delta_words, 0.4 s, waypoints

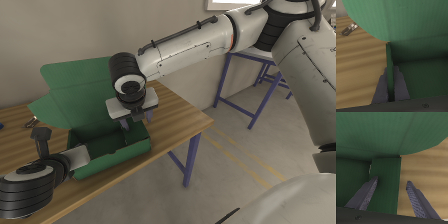R -113 331 345, -13 90 41, 90 -7 43, 72. L -324 384 269, -37 59 72, 89 -1 46, 9. Base. Camera 409, 0 63 78, 100 0 0

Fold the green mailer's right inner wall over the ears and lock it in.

R left 4 down 27 away 26 tipaway 13 ccw 1 tipleft 9 close 33 L left 1 down 2 tipaway 1 tipleft 1 close 9 B500500500
